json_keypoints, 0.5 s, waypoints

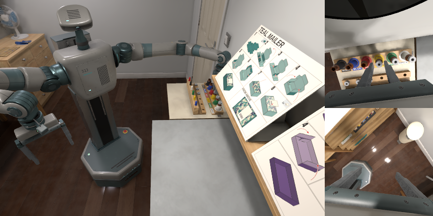R 436 -372 235, 0 0 -100, 0 -100 0, 128. L 562 670 98, 0 0 -100, 75 -66 0, 39. Base. Camera 1061 -334 856, -55 51 -66, 68 73 0
{"right": {"points": [436.5, -371.9, 355.4, 436.3, -297.8, 235.4, 436.2, -445.8, 235.3]}, "left": {"points": [562.4, 670.1, 218.5, 584.5, 650.5, 98.4, 540.1, 689.8, 98.5]}, "base": [0.0, 0.0, 0.000]}

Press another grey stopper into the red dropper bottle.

{"right": {"points": [435.9, -372.4, 355.4, 435.8, -298.2, 235.6, 435.8, -446.2, 235.3]}, "left": {"points": [492.4, 648.4, 210.4, 514.7, 628.9, 90.4, 470.3, 668.2, 90.4]}, "base": [-0.1, 0.0, 0.000]}
